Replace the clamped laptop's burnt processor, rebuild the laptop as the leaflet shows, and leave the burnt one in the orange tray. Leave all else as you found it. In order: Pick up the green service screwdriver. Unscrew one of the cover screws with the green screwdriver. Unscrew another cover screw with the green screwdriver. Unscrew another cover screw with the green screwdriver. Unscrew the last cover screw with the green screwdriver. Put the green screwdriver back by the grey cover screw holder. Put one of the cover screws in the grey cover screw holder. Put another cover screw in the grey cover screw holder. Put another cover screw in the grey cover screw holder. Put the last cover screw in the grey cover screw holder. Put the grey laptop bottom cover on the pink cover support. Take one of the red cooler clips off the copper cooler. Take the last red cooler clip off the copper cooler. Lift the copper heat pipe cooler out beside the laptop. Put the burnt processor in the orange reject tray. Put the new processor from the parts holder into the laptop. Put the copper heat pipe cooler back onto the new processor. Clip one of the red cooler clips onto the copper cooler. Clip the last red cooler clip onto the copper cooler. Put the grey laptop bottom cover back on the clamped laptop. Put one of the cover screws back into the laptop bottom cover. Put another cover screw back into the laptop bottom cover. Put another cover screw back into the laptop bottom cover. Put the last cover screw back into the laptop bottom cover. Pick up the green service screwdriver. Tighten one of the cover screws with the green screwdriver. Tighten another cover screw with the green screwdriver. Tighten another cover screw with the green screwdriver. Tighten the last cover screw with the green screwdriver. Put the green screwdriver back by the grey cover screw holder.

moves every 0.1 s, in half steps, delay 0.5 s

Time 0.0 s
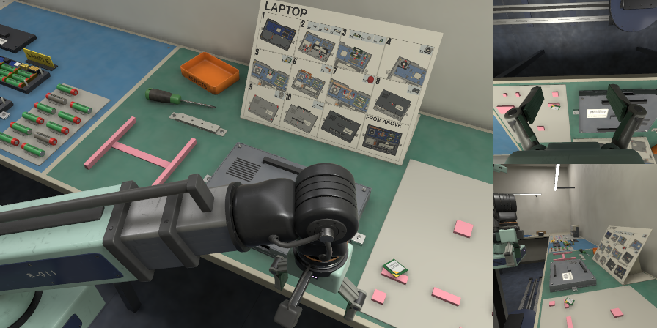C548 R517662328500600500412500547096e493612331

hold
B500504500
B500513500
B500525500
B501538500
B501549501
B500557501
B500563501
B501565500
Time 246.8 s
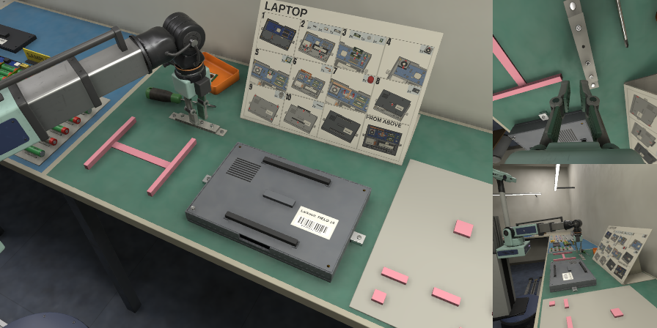C548 R461689464500600500567500575015e441634450

R500516500502498501484
R500506500
hold
hold
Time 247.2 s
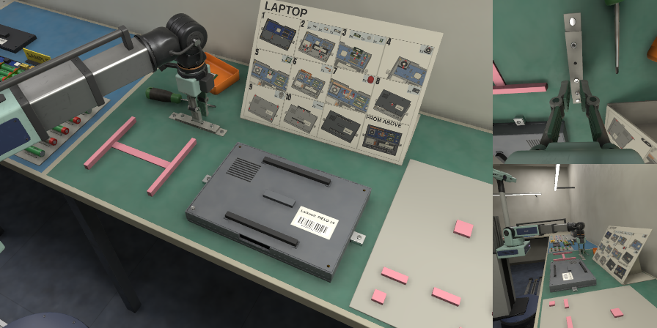C548 R461695471500600499550501587015e441639456

hold
hold
hold
hold
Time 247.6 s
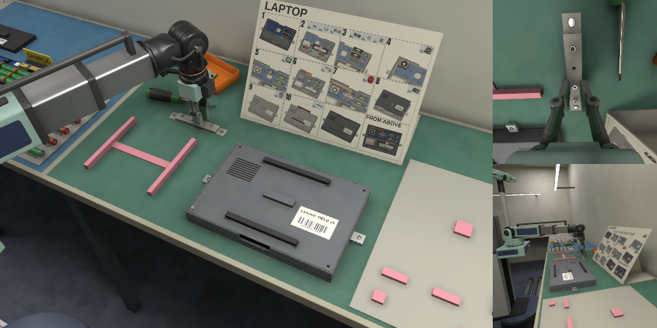C548 R461699471500600500548500588015e441642457

R500468500
R502438496500498500500
R513422479501488498500
R527432455500472500500
R548454421500450500500
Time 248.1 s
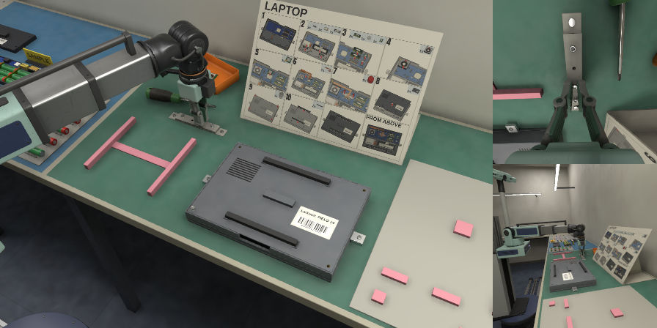C548 R461699471500600500548500588007e441642456

R567476391500430500500
R580490371498418499500
R585498360498412499500
R587500354498408499500
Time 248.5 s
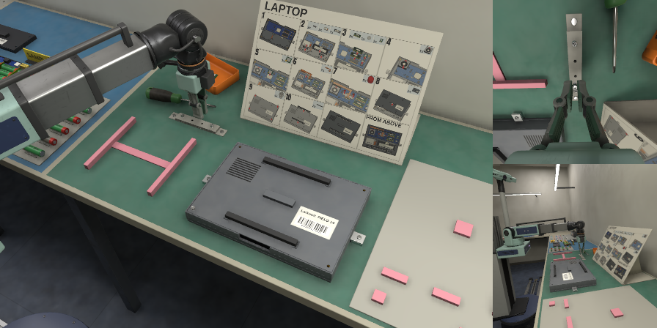C548 R462690470500600500545500589007e441636456

R588500352498406499500
R590500353498406499500
R589500355500406500500
R589500355500406500500
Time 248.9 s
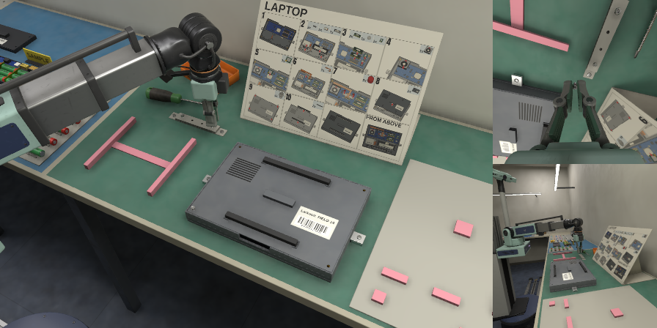C548 R472686454500600501511499599007e449631444

R589500355500406500500
R589500355499406497500
R589500355499406497500
R587500354499406497500
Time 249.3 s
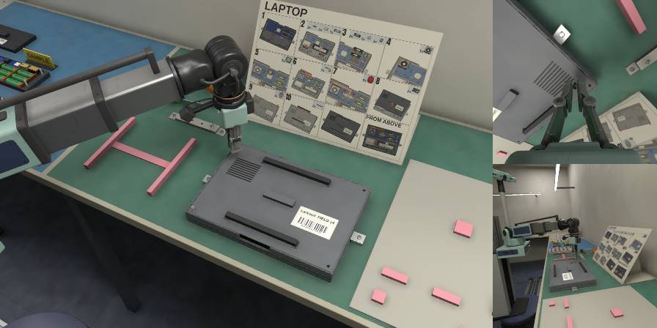C548 R486686431500600500463500593007e461631425

R588500352498406499500
R588500352498406499500
R589500355498406499500
R585500358500408500500
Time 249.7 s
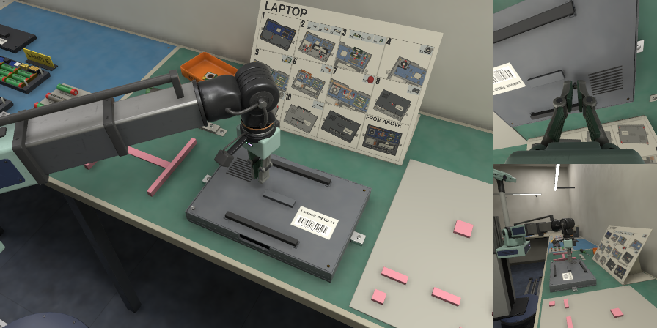C548 R500686409500600501423499563007e474631406

R582502365500412500500
R569508388500428500500
R551516415498444499500
R530516450498466499500
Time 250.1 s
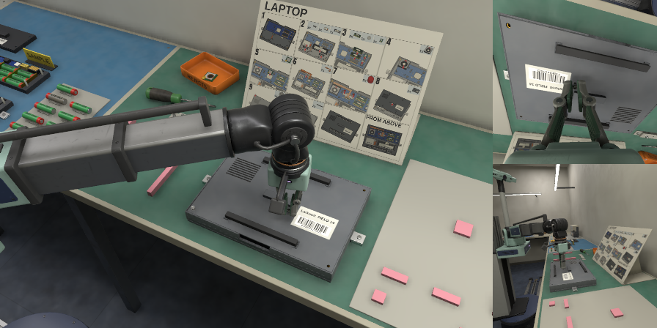C548 R513686386500600500402500519007e487631386

hold
hold
hold
hold
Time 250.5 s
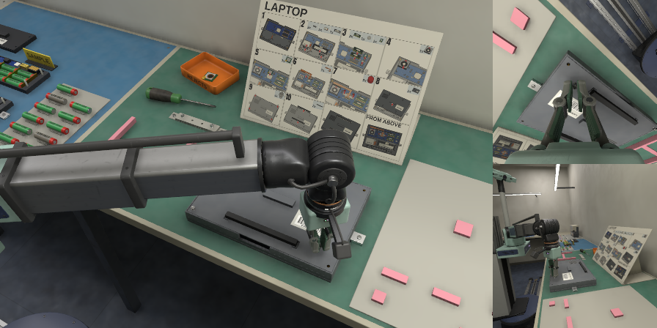C548 R526687366499600501403500474007e500631368

hold
R502510501
R503518499
R503522499
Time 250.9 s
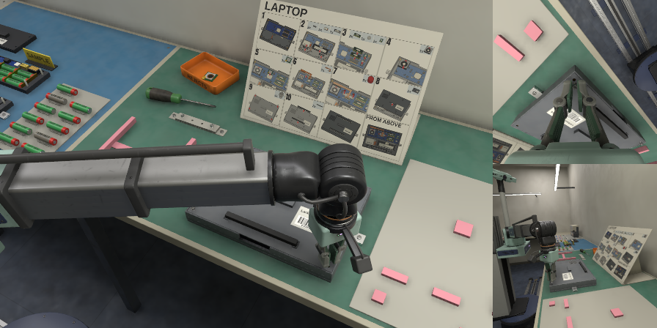C548 R528688361500600500407500464007e503633363

R501520498
R500514500
hold
hold
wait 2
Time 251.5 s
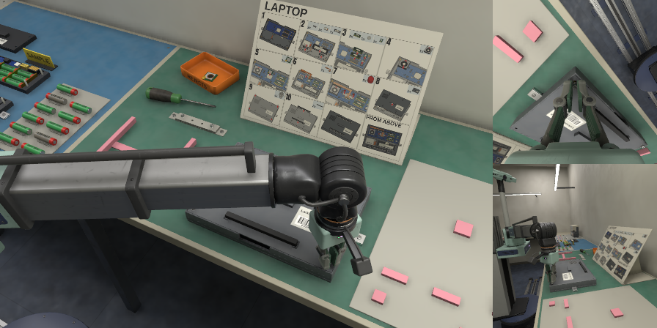C548 R528690361500600500407500464007e504635363

R500502500
R500502500500508500500
R500502500500548500500
R500502500500596500500
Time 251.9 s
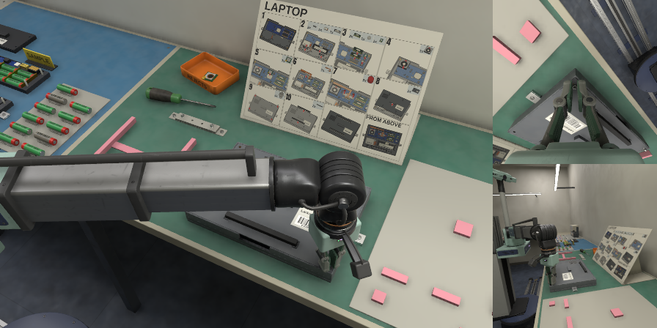C548 R528692361500600500407500464007e504636363

R500502500500636500500
R500502500500656500500
R500502500500662500500
R500502500500664500500
R500502500500666500500
